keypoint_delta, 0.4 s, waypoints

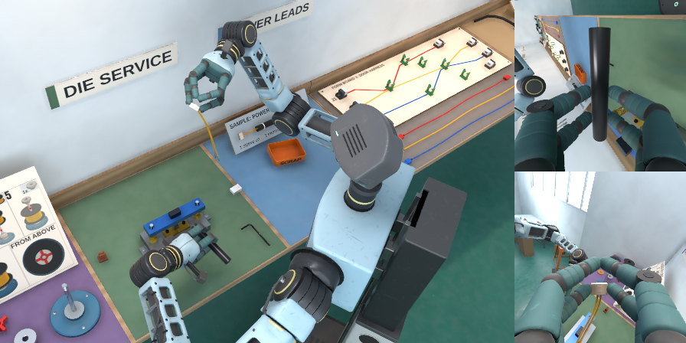R -62 812 887, -40 20 -90, -89 -30 33, 0, tips 19 -6 131, 19 7 131, -19 16 131, -19 -19 131. L -28 1136 716, 52 50 69, -46 84 -27, 16, tips 19 16 131, 19 -17 131, -19 -17 131, -19 16 131. Base. Camera 1284, 7 76 64, 100 -9 0

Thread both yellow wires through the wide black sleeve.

R506465460544417484539406484t500503499i500497499m500493498r500506498 L540522543500406551493435523t500497499i500506498m500506498r500494498
